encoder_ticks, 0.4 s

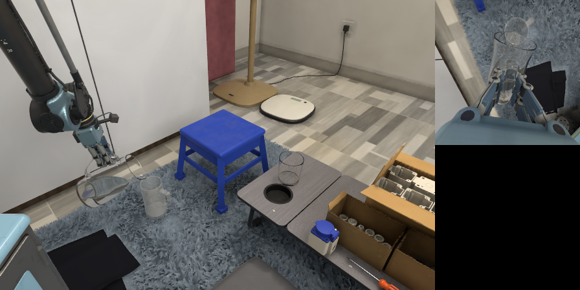R joints -98 74 163 -8 87 -95, 177 719 286, 15 7 -99, 23 -97 -3, 14. Camera 600 -46 893, -5 82 -57, 100 5 -2
934,2895,3904,1956,3038,965,14

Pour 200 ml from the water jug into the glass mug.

946,2897,3902,1977,3041,953,0
